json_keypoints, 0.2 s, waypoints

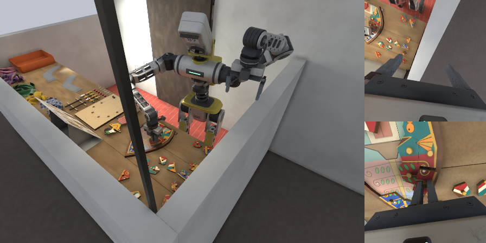R 409 -122 62, -1 0 -100, 5 100 0, 11. L 377 339 539, 0 0 -100, 0 100 0, 110. Base. Camera 1062 454 960, -65 -37 -66, -49 87 -1
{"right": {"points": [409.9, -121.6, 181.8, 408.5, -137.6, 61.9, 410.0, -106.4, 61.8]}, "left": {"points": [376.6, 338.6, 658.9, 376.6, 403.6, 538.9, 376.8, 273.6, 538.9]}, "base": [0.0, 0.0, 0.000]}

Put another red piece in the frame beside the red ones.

{"right": {"points": [408.6, -120.7, 177.8, 408.7, -131.0, 57.8, 409.3, -111.0, 57.8]}, "left": {"points": [376.7, 338.7, 658.9, 376.6, 403.7, 538.9, 376.8, 273.7, 538.9]}, "base": [-0.1, 0.0, 0.000]}
